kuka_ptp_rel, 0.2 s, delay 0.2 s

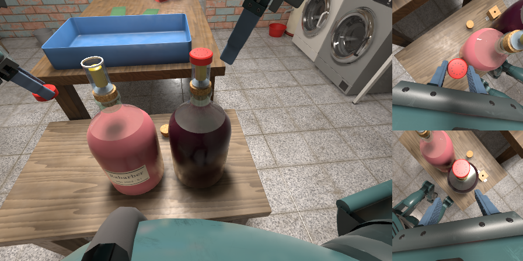R joints 103 55 -59 118 -69 102 22, 373 -182 1034, 23 27 -94, 75 -67 -1, 72. L joints 88 47 -69 93 -84 85 -14, 530 177 924, 20 -37 -91, -87 -49 1, 43. Torso joints 238. Base. Camera 105 -25 1165, 64 -21 -74, -32 -95 0

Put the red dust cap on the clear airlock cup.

L: PTP_REL {A1 4.68, A2 -2.06, A3 0.60, A4 2.67, A5 -0.32, A6 3.16, A7 13.40}
L: GRIP(32.7)
